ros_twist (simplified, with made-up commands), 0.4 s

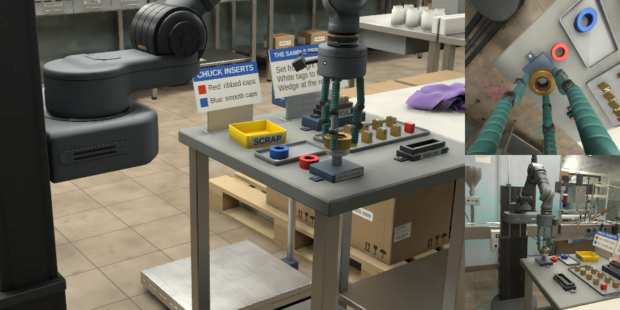R 625 13 84, 0 0 -100, -7 100 0, 57. Base. Camera -374 -1072 537, 53 79 -32, 83 -56 0

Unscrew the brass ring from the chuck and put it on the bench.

twist: {linear: {x: 0.002, y: 0.000, z: 0.001}, angular: {x: 0.00, y: 0.00, z: 2.23}}
gripper: {position: 0.048}
cmd_vel: {linear: {x: 0.000, y: 0.000}, angular: {z: 0.000}}
